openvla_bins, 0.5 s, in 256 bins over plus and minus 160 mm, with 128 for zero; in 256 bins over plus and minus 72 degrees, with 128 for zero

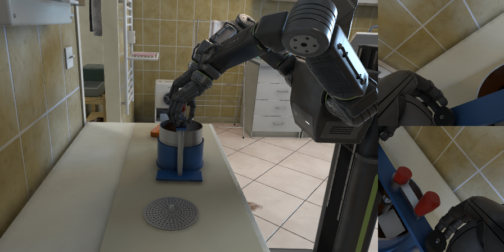R -22 -80 1090, -3 95 32, -93 10 -36, 31, tips 13 18 104, 17 62 106, 3 61 104, -11 58 102, -23 60 92. L -21 -17 904, -3 95 32, 93 -10 36, 33, tips 11 -17 104, 18 -62 106, 3 -62 105, -10 -61 102, -23 -63 92. Base. Camera 1275, 4 -95 -32

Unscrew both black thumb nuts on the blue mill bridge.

128 128 127 124 222 160 82 128 131 128 128 125 127 129 126 129 128 127 128 128 127 128 128 129 126 124 221 160 85 128 125 129 128 132 128 128 131 128 128 132 128 128 131 128 128 128 128
